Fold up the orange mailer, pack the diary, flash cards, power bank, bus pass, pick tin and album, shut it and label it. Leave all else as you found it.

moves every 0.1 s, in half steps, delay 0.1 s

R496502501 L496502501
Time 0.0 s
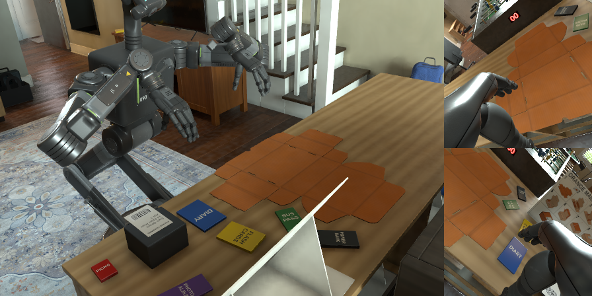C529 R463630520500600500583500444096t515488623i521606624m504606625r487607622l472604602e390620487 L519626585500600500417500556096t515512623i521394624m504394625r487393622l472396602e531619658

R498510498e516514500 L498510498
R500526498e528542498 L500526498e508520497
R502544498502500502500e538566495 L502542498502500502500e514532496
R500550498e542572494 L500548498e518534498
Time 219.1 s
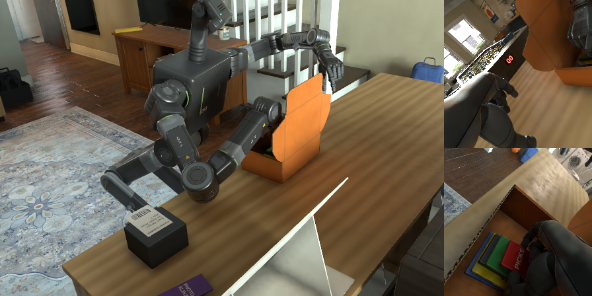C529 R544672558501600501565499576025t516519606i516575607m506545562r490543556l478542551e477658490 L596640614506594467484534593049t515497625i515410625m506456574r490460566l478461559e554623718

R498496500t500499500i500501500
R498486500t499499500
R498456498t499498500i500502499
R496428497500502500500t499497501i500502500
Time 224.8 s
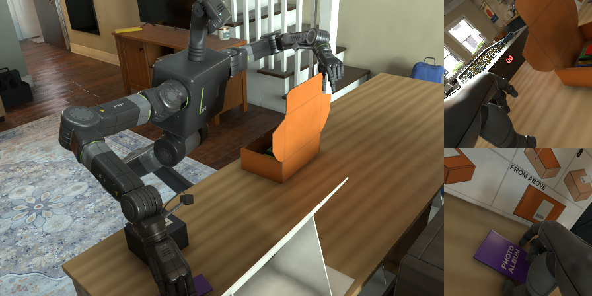C529 R469681415505600502552499415038t515510616i515583616m506543574r490540566l479539560e403611490 L596639614506594467484534593049t515497625i515410625m506456574r490460566l478461559e554623718

R500516500t501505493i501496493
Rt499500500i500498498
Rt499503502i500497502r500500499l500500499
Rt499505502i500493502m500500497r500500497l500500497
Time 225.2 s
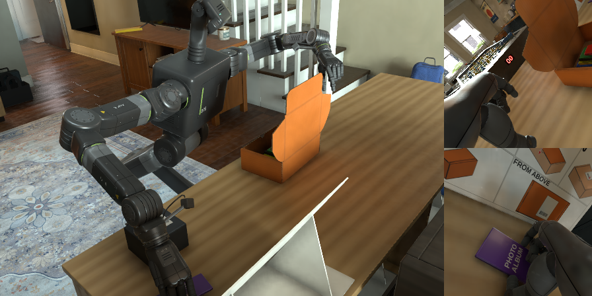C529 R469683415505600502552499415034t516514609i515581610m506543574r490540566l479539560e403612489 L596639614506594467485534593049t515497625i515410625m506456574r490460566l478461559e554623718

Rt500509501i501490500
Rm500500497r500500497l501500497
Rt501509499i502491498m500500497r500500497l501501498
R498502502m500500497r500500497l501501498
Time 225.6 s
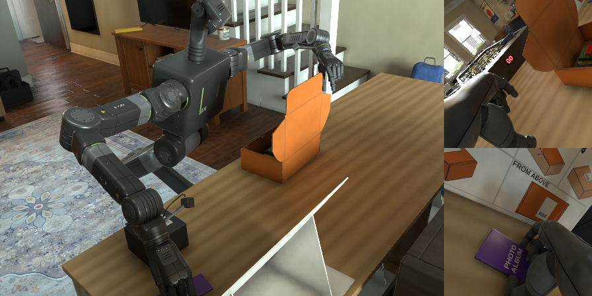C529 R469682415505600501552499415032t515514611i515579612m506543571r490540563l479539557e403612489 L596639614506594467484534593049t515497625i515410625m506456574r490460566l478461559e554623718

R498490502i501492498m500500497r500500497l500500498
R498468502t500507499i500493498m500500497r500500497l500500498
R498448502t500504499i500497499m500500497l500500498
R501426508500494500500
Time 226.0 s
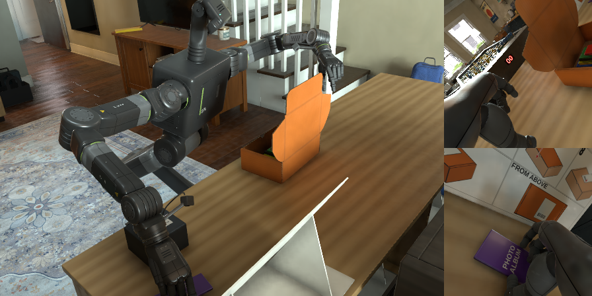C529 R469680415505600502552499415031t516515611i516578611m506543567r491540560l479540554e403611490 L596640614506594467484534593049t515497625i515410625m506456574r490460566l478461559e554623718

R506408517498484502500t500506499i501495499m500501498r499501499l500501499
R516406546498472502500i501494499
R532424589496462503500t501507499i501493498r500501499l500501499
R544446621496458503500i501492498m500501499r500501499
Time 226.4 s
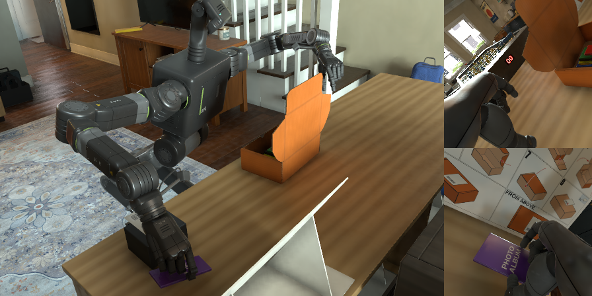C529 R470663419504600501561499420031t515516610i516579611m506544564r490541558l479541552e400606493 L596639614506594467485534593049t515497625i515410625m506456574r490460566l478461559e554623718

R550462637496460503500l500501499
R553476640498460502500m500500499r500501499
R553486638500458502500r500501499
R553494640500454502500
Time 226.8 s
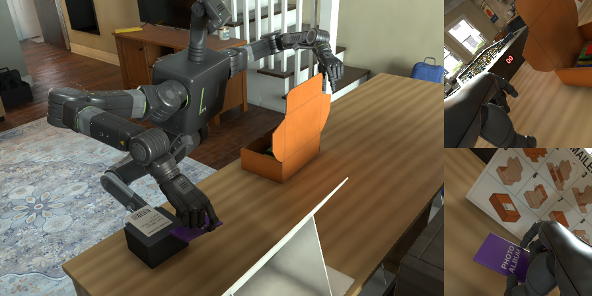C529 R479654443501600499580498440031t516515610i516578611m506545563r490541557l478542552e394599500 L596639614506594467485534593049t515497625i515410625m506456574r490460566l478461559e554623718

R551500641500452502500
R551502643502450500500
R551502643502450500500
R551502643502450500500
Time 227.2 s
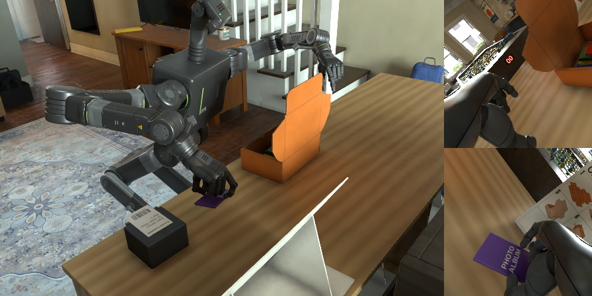C529 R490653471500600498595499468031t516515610i516578611m506545563r490542556l478542551e392599502 L596639614506594467485534593049t515497625i515410625m506456574r490460566l478461559e554623718

R553502642502452500500
R556504636502452500500
R558504630502454500500
R558504615504458499500
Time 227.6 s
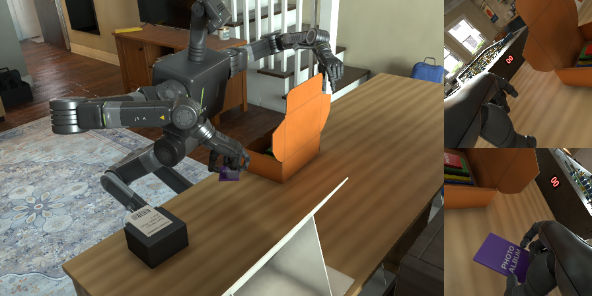C529 R500653499500600499600500502031t516515610i516578611m506545563r490542556l478542551e398606495 L596639614506594467485534593049t515497625i515410625m506456574r490460566l478461559e554623718

R558502603504460497500e633652426
R561502597502462498500e658638443
R567500596500460500500e679602462
R576502599500460500500e689578483
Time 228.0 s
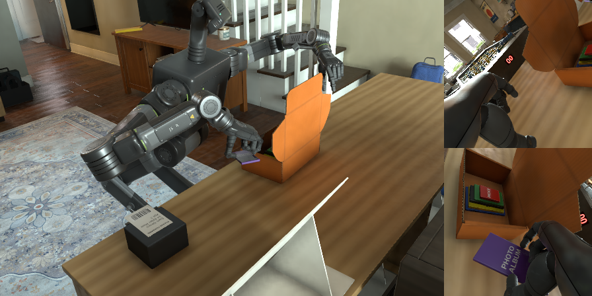C529 R512653520501600500596499529031t516515610i516578611m506545563r490542556l478542551e422632480 L596639614506594467485534593049t515497625i515410625m506456574r490460566l478461559e554623718

R582504600500460500500e686556504
R584504600500460500500
R584506598500456498500
R583510596500454498500
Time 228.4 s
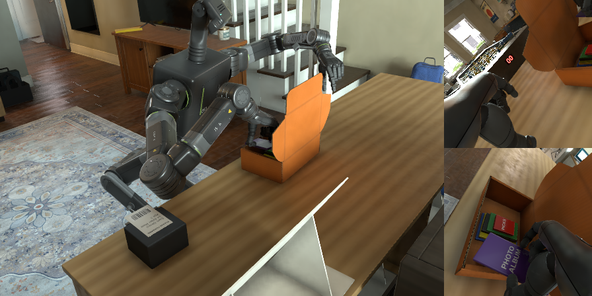C529 R530654542500600500582500558031t516515610i516578611m506545563r490542556l478542551e466646482 L596639614506594467484534593049t515497625i515410625m506456574r490460566l478461559e554623718

R571526579502462498500
R553550562502472498500
R527560535502486498500
R508554513
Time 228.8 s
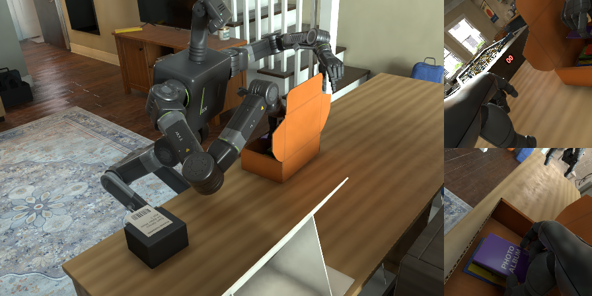C529 R543660557500600500565500576031t516515610i516578611m506545563r490542556l478542551e482652490 L596640614506594467484534593049t515497625i515410625m506456574r490460566l478461559e554623718

R500544500
R498534498
R498522498
hold
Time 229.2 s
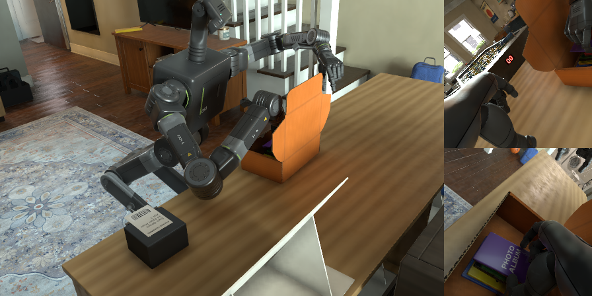C529 R544668558501600501565499576031t516515610i516578611m506545563r490542556l478542551e479656490 L596639614506594467485534593049t515497625i515410625m506456574r490460566l478461559e554623718

hold
Rt500507499i501493499r500501499
R498500500t500503499i500497499
R498496500t500500501i500500501r500499500
R498488500t500499502i500501502r500499501
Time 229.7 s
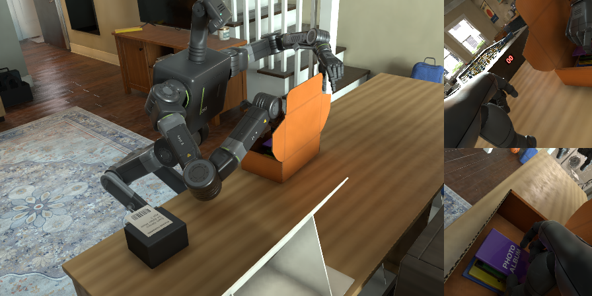C529 R544669558501600501565499576031t516515610i516578612m506545563r490543556l478542551e479656490 L596640614506594467484534593049t515497625i515410625m506456574r490460566l478461559e554623718

R498462498t499499503i500502504
R496434497t500496506i500505507m500499503r500499502l500499501
R488408487500506498500t500492510i500506511m500500506r500498503l501498505
R476398475502510498500t499491511m500500506r500499506l500499504
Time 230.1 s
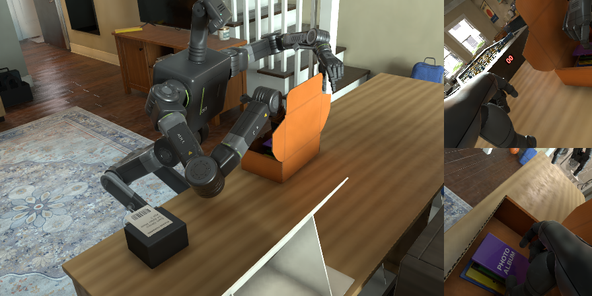C529 R544661558501600501565498576034t515514614i515581616m506544564r490541557l478542552e482652490 L596640614506594467484534593049t515497625i515410625m506456574r490460566l478461559e554623718

R459402451504512497500t500493507i500503505m500500506r500500504l501497504
R442418431504512497500t502497503i500504502m500499505r500499503l501498503
R430438416504512497500t502499500m500499504r500500502l501499503
R426454411504510497500t501499500i500502500r500500502
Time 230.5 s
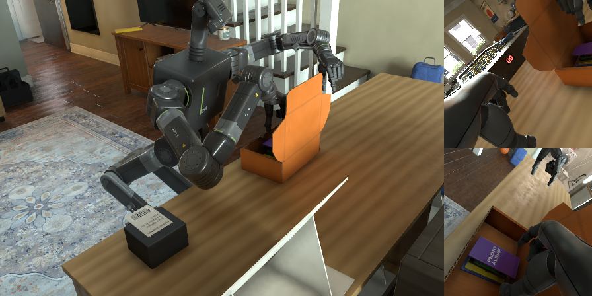C529 R537642549503600502571496571047t516504625i515588625m506544572r490540563l479538557e477642484 L596640614506594466484534593049t515497625i515410625m506456574r490460566l478461559e554623718

R425468409504510497500t498499500r500500502
R430480416502508498500t498499500l500500501
R452490446r500500502
R479498477
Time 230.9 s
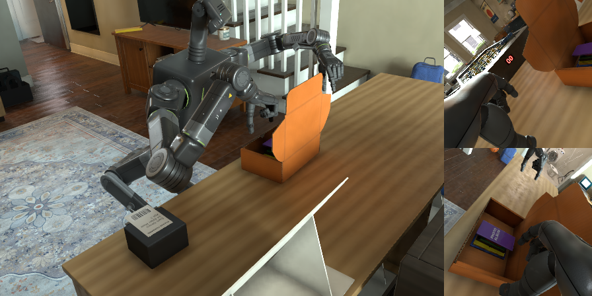C529 R522634531506600504575492565048t515503625i515590625m506543574r491540565l479539559e453639478 L596639614506594466484534593049t515497625i515410625m506456574r490460566l478461559e554623718

R497504496500500502500
hold
hold
hold
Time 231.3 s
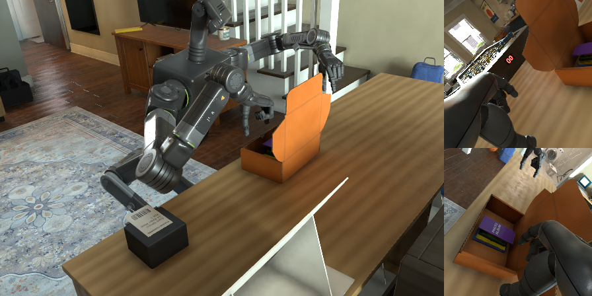C529 R521634529506600505576493565049t515503625i515590625m506543574r491540566l479539559e453639478 L596640614506594467484534593049t515497625i515410625m506456574r490460566l478461559e554623718

hold
R496502499
hold
R496502499
hold
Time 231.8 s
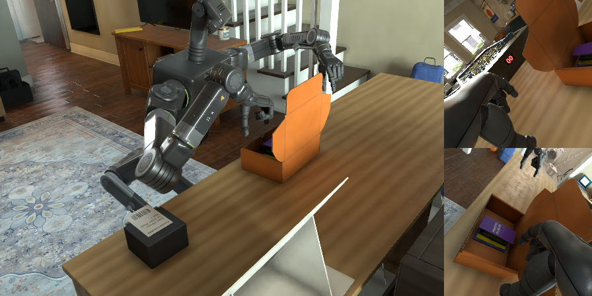C529 R521634529506600504576493565049t515503625i515590625m506543574r491540566l479539559e452639478 L596640614506594467484534593049t515497625i515410625m506456574r490460566l478461559e554623718

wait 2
B497502496
B487507486
B474515472
B463523459
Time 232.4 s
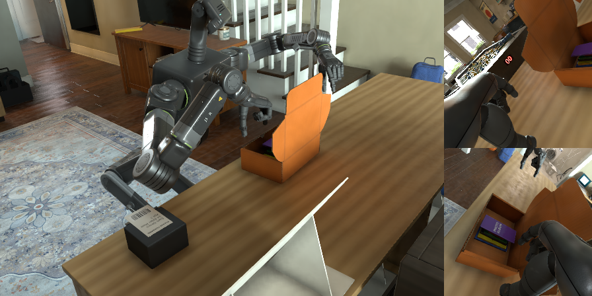C529 R517635530505600505577493563049t515503625i515590625m506543574r491540566l479539559e443639484 L594640613504594467487533593049t515497625i515410625m506456574r490460566l478461559e555623719

B456528452
B454530449
B455529450
B462524457
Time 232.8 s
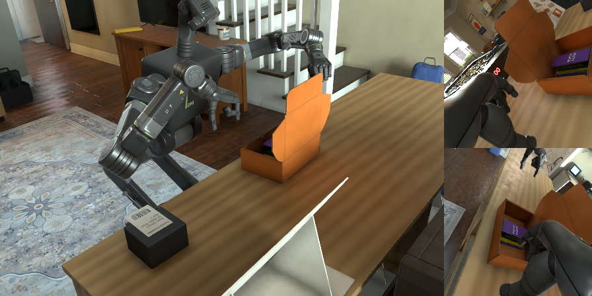C529 R494634542507600503585493552049t515503625i515590625m506543574r491540566l479539559e419639502 L582639614501594466499534594049t515497625i515410625m506456574r490460566l478461559e558623723

B471518467
B483510480
hold
hold
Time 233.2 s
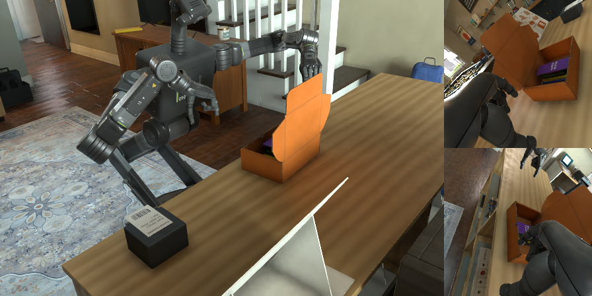C529 R480633553507600502590493543049t515503625i515590625m506543574r491540566l479539559e401639520 L574639616497594466509534594049t515497625i515410625m506456574r490460566l478461559e561623725

hold
hold
hold
hold
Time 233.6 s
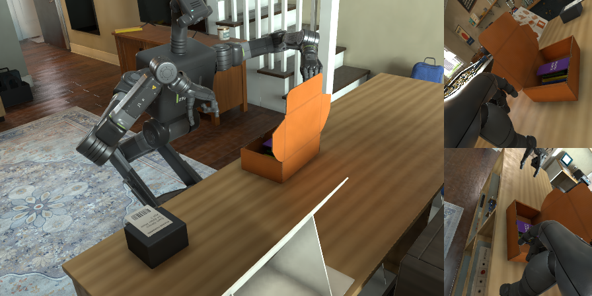C529 R480634551506600503590493543049t515503625i515590625m506543574r491540566l479539559e401639520 L575640614497594466509534594049t515497625i515410625m506456574r490460566l478461559e561623725

hold
hold
R513508460503506492500 L475478465498492500500t500499499i500502497
R528514420508514481500 L450454430496484501500t500495494i500507488
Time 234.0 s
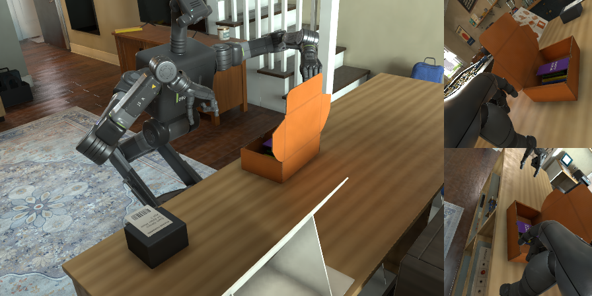C529 R480634552507600503590493543049t515503625i515590625m506543574r491540566l479539559e401639520 L575640614497594466509534594049t515497625i515410625m506456574r490460566l478461559e561623725

R536520388511518474500 L433436404496478499500t501489487i501511483
R540522376510520472500 L432434396496476499500t500489484i501510486
R541520382508520473500 L435432394494474499500t500491487i501510493e542452388
R537518398507518477500 L439430393492472499500t501490494i501508499
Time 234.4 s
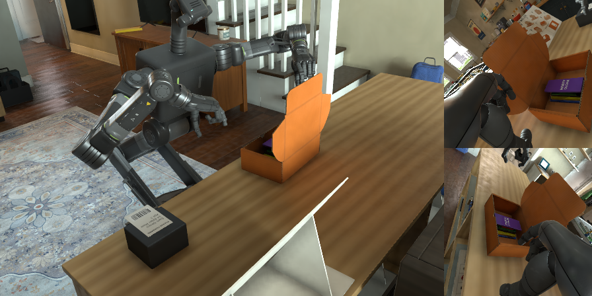C529 R488637532522597508592477533049t515503625i515590625m506543574r491540566l479539559e396644522 L564629598502593464497536593032t516486613i516422609m506456574r490460566l478461559e569619711

R522512437504512485500 L444430394492470499500t500498498i500501499r500500499
L450432394494466501500t500499499i500501500
L472438393498458502500t500498500i500502500
L494442392504450503500e472416350
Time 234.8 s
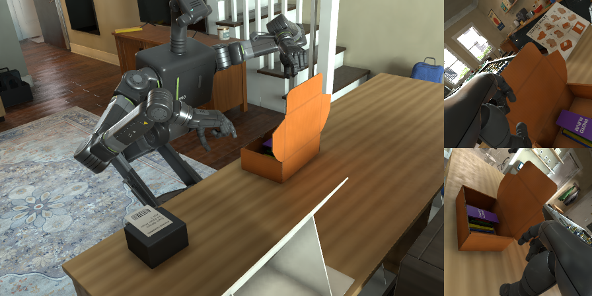C529 R493639518533594509591466523049t515503625i515590625m506543574r491540566l479539559e396648523 L554615576509592461479540589023t516480607i517428607m506456574r490460566l478461559e574608685

L516450393507446505500t501497500e455422357
L528454395509446505500i500502499e442430364
L534464405509444505500t501496498i501505498m500500498r500500498l501500498e430442370
L532474421511442507500t500500499i500501500m500500501r500500501l501500500e422450381
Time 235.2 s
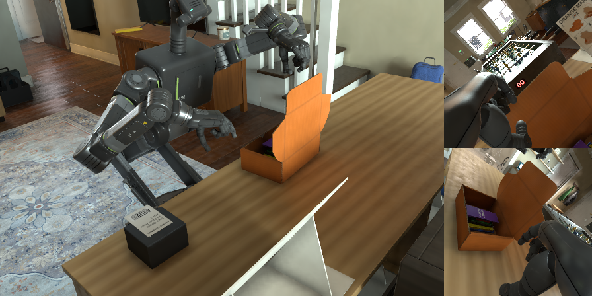C529 R493639518533594509591466524049t515503625i515590625m506543574r491540566l479539559e396648523 L556603552519594472444534576018t517477606i517431607m506456574r490460566l478461559e563590650

L520504455511458507500t500500501i500498501m500500501r500500501
L510530487509482509500t500501501
L507534505
L505518507
